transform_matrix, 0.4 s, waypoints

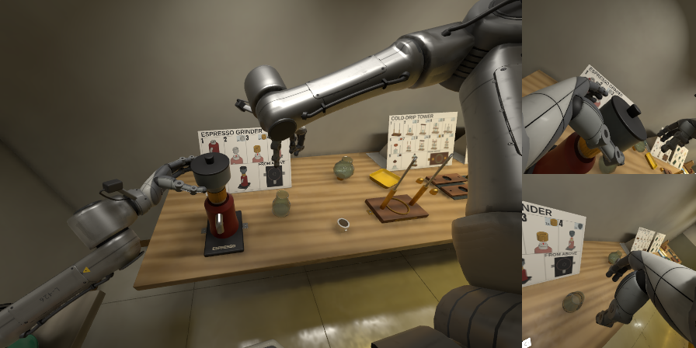R 561 -189 313, -1 0 -100, 54 -84 0, 74, tips 11 5 134, 26 96 135, 6 96 135, -11 43 72. L 556 69 295, 15 -98 -15, -99 -15 0, 104, tips 9 13 130, 25 -118 131, 7 -120 130, -11 -120 127. Base. Head -13 39. Camera 139 -18 610, 76 -17 -63, -22 -98 0
right matrix: 0.838 0.545 -0.008 0.561 0.545 -0.839 -0.001 -0.189 -0.007 -0.003 -1.000 0.313; gripper: 0.074; thumb: 0.011 0.005 0.134; index: 0.026 0.096 0.135; middle: 0.006 0.096 0.135; ring: -0.011 0.043 0.072
left matrix: 0.022 -0.988 0.150 0.556 -0.145 -0.152 -0.978 0.069 0.989 0.000 -0.146 0.295; gripper: 0.104; thumb: 0.009 0.013 0.130; index: 0.025 -0.118 0.131; middle: 0.007 -0.120 0.130; ring: -0.011 -0.120 0.127
base: 0.000 0.000 0.000
head: -0.220 0.682

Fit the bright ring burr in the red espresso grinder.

right matrix: 0.837 0.547 -0.007 0.561 0.547 -0.837 0.000 -0.189 -0.006 -0.004 -1.000 0.313; gripper: 0.075; thumb: 0.011 0.004 0.134; ring: -0.010 0.043 0.071
left matrix: 0.022 -0.988 0.152 0.563 -0.146 -0.153 -0.977 0.030 0.989 -0.001 -0.147 0.294; thumb: 0.008 0.017 0.130; index: 0.025 -0.119 0.130; middle: 0.007 -0.119 0.132; ring: -0.011 -0.121 0.127
